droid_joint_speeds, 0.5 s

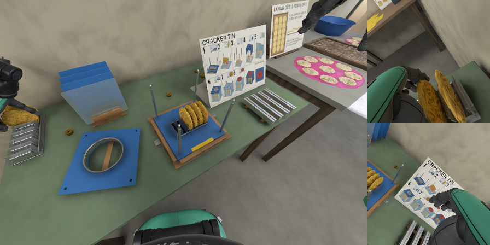R joints 68 78 -16 103 99 -97 -5, 443 -378 370, 0 1 -100, 87 49 1, 96, tips 15 -12 123, 21 106 124, 4 106 125, -13 107 122, -28 104 102. L joints 105 49 -123 50 76 -84 123, 559 585 60, 9 4 -100, 46 -89 1, 94, tips 14 10 124, 22 -101 125, 4 -96 125, -12 -94 122, -27 -92 108. Torso joints 210. Base. Head -7 42. Camera 153 -10 472, 61 -9 -78, -12 -99 2

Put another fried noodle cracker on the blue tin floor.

[-0.01, 0.01, 0.00, 0.00, 0.01, 0.00, 0.00, 0.00, 0.000, 0.000, 0.000, 0.000, 0.000, 0.000, 0.000, 0.000, 0.000, 0.000, 0.000, 0.000, 0.000, 0.000, 0.000, 0.12, 0.05, 0.02, 0.08, -0.04, -0.11, -0.04, 0.22, 0.000, 0.000, 0.000, 0.000, 0.000, 0.000, 0.000, 0.000, 0.000, 0.000, 0.000, 0.000, 0.000, 0.000, 0.000, 0.000, 0.000, 0.000, 0.000, 0.00, 0.00]
